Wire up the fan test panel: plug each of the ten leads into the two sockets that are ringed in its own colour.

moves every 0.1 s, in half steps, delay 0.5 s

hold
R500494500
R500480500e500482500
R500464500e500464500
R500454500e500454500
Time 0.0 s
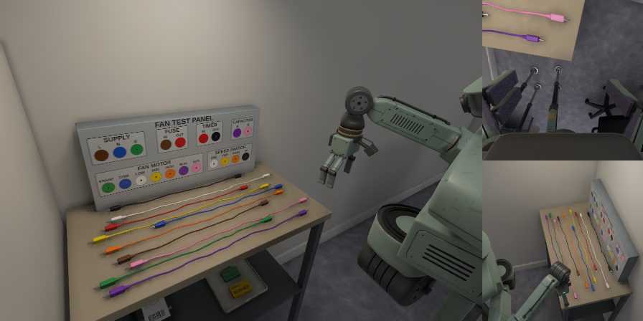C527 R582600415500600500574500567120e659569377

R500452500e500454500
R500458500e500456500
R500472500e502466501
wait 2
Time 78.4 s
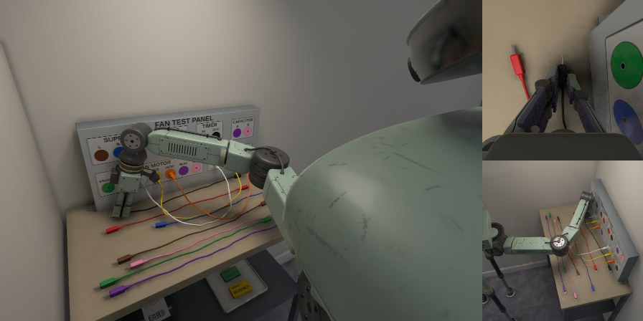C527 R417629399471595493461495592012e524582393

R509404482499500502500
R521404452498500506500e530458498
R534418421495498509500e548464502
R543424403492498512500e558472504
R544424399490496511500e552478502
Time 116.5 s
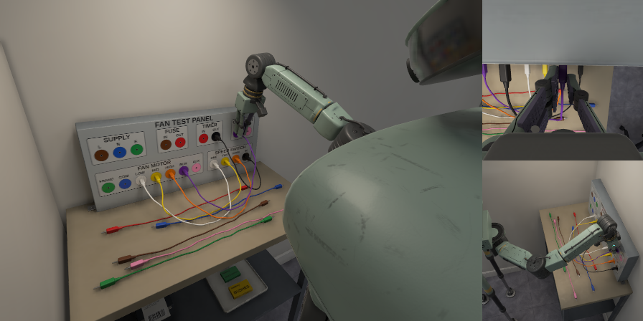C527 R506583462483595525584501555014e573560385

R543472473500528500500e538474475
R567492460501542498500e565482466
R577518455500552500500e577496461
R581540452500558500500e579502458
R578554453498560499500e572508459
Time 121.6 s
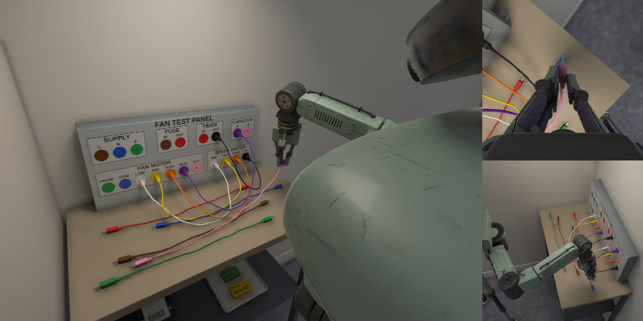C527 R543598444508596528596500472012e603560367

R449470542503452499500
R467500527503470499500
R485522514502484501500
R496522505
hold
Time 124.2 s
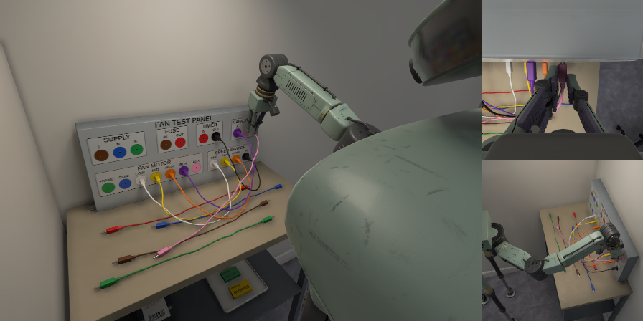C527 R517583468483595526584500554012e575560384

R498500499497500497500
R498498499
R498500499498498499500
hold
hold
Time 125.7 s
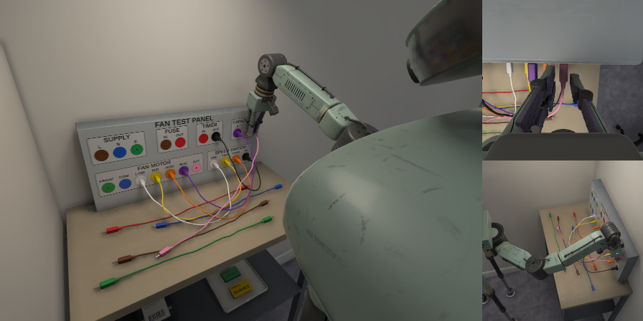C527 R516583468484595525584500554022e574560385

R436504386500446500500e531510492
R436512382500444500500e522518497
R437518384498444499500e514524503
R439530385498444499500e506530508
R439542390497444501500e500536513
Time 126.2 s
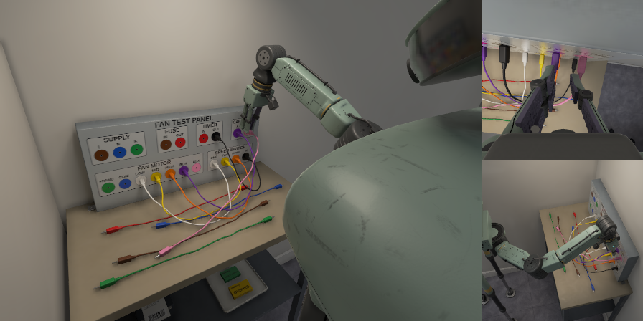C527 R511576458480595522575500567022e576558383

R441556390497444501500e494544517
R444562395498446499500e487544519
R445566398498446499500e480546521
R444568395498444499500e471550524
R446568400497444501500e467546522
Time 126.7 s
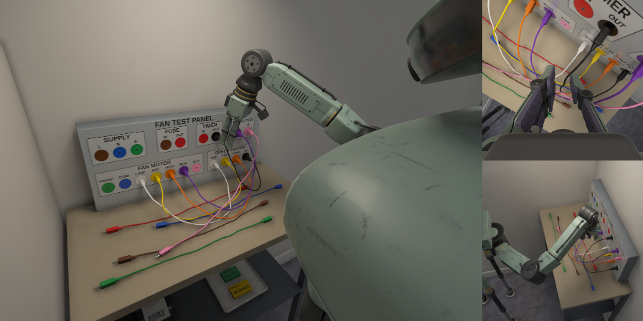C527 R494580428473596511534499594022e582562383

R444570400497444501500e460544522
R444570400498444499500e450540523
R447568403498446499500
R450564408498450499500
R457560417500456500500
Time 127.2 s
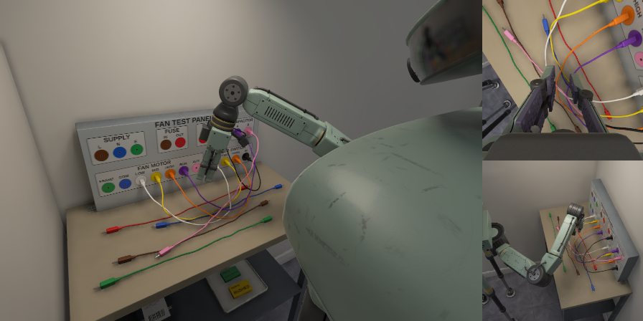C527 R479596401471596497485499599022e578574387

R471552443500468500500e465526509
R485538469499482502500
R495518490
hold
hold
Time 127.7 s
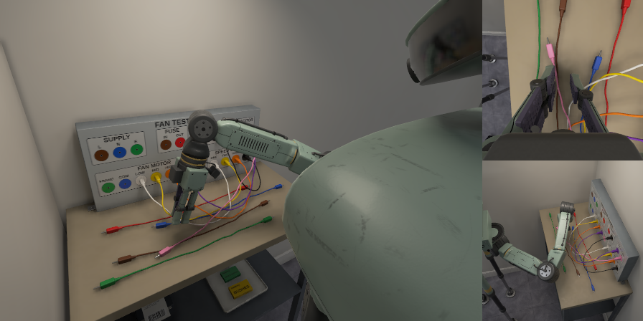C527 R465614375477596482440500580022e564585393

R501514503500498500500
R501528503500494500500
R501530503
R499524502
R500514500
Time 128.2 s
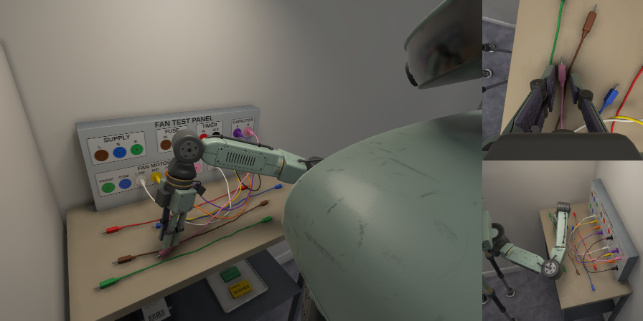C527 R461622367480596479428500569022e559589394

R500508500
hold
hold
R500500500500500500478
hold
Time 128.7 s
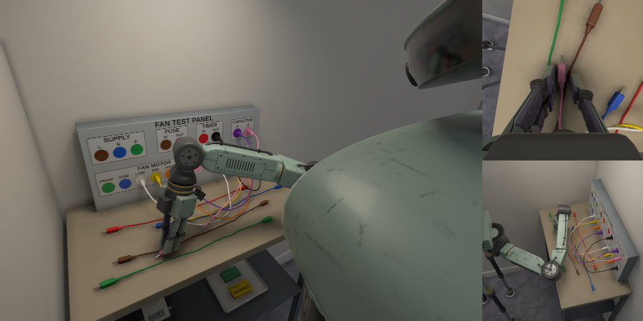C527 R461627367480596478426500567022e559593394

hold
hold
hold
hold
hold
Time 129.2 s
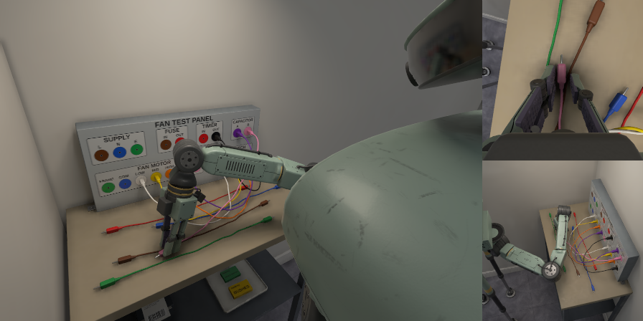C527 R461629367480596479426500567021e559593394

hold
R501478504500504500500
R502456511500512500500
R507446534500530500500e520462497
R511448559500546500500e528456493
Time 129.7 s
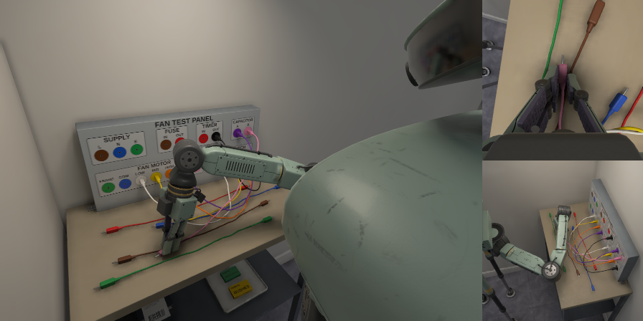C527 R461629367480596479426500567012e559593394

R512452574498556499500e535460491
R512456581500562500500
R512456581500564500500
R514454581500564500500
R514456579502562501500e521458488
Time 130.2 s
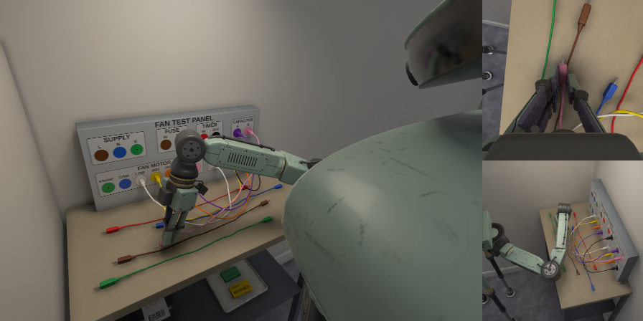C527 R461623369479596480431500572012e561589394

R514458581502562501500e515454488
R514456581502562501500e510456489
R514458579500562500500e501456490
R514458579500562500500e497456490
R516458582502564501500e491454490
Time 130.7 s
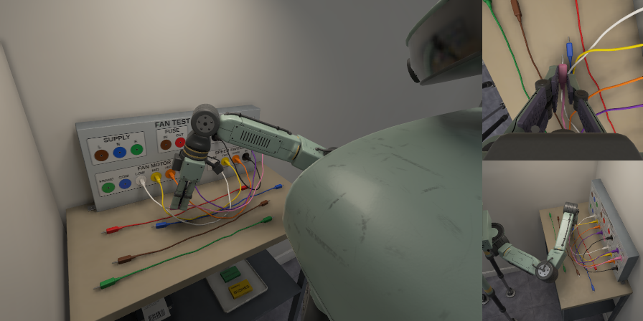C527 R465609391471596494483501598012e568579391

R516456582502564501500e484458492
R515458577502560501500e477458492
R514464575503556499500e475462493
R513476566503548499500e474470495
R507514545500532500500e487496502
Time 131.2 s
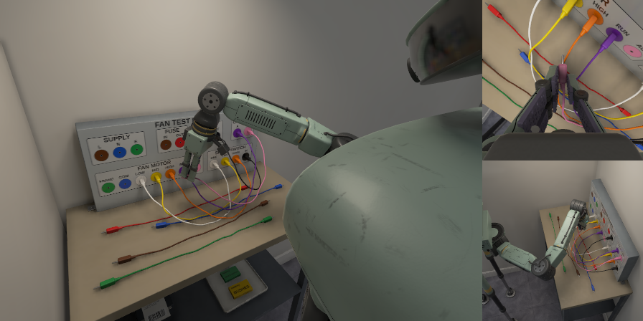C527 R469598412472596510538501592012e570568389

R504554525500518500500e502520507
R501586509e516538510
R501594503e520542509
R501580498
R501552498
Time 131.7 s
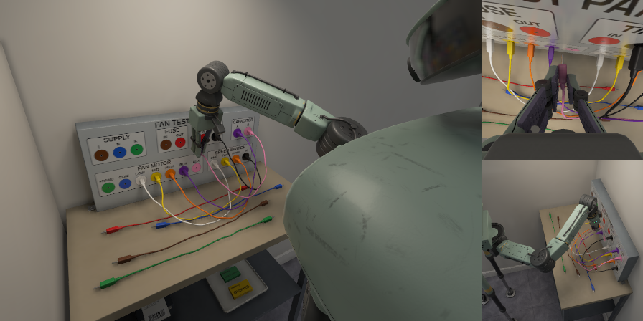C527 R473588432482595524580500560012e564558387

R501524498
hold
hold
hold
R497500503500502500500
